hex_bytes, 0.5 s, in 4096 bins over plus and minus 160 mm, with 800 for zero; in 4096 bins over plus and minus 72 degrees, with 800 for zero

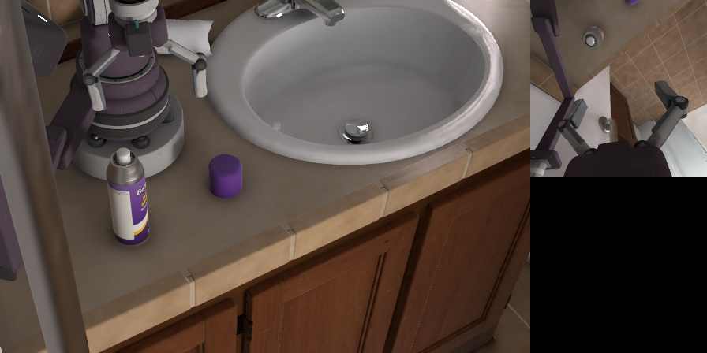R -92 599 661, 8 99 -6, 98 -7 17, 92. Camera 881, 3 73 68, 100 -5 0

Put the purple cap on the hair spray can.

8568888B280E8A2694000
